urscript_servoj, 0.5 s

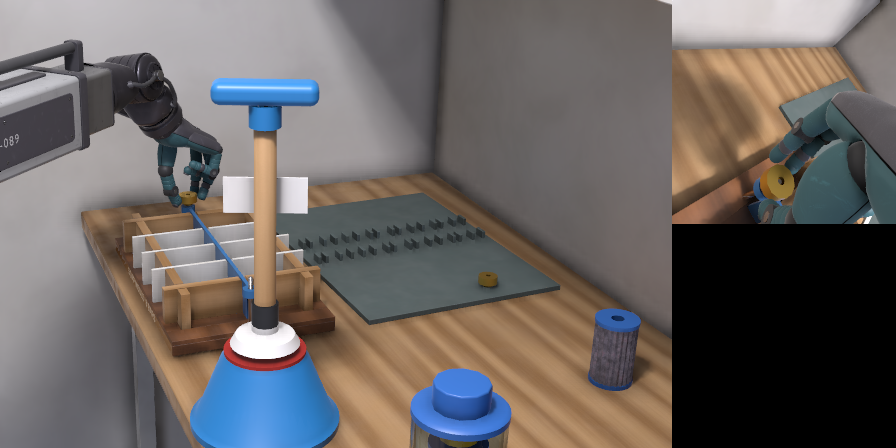R joints -48 89 49 -13 -54 21, 488 465 91, 0 -1 -100, 85 52 -1, 31, tips 13 23 121, 24 69 123, 6 68 122, -8 29 69, -17 31 59. Torso joints 622. Base. Camera 179 -1125 683, 30 88 -37, 95 -32 2
servoj([-0.8415, 1.5518, 0.049, -0.2203, -0.9454, 0.3615])
rq_move(171)
set_thumb([0.013, 0.023, 0.121])
set_index([0.024, 0.069, 0.123])
set_middle([0.006, 0.068, 0.122])
set_ring([-0.008, 0.029, 0.069])
set_little([-0.017, 0.031, 0.059])
set_torso([0.622])
set_base([0.000, 0.000, 0.0000])

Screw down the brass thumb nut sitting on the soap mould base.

servoj([-0.6534, 1.5531, 0.106, 0.5658, -1.2406, -1.1106])
rq_move(187)
set_thumb([0.015, 0.029, 0.122])
set_index([0.024, 0.066, 0.123])
set_middle([0.006, 0.066, 0.123])
set_ring([-0.008, 0.031, 0.077])
set_little([-0.018, 0.033, 0.070])
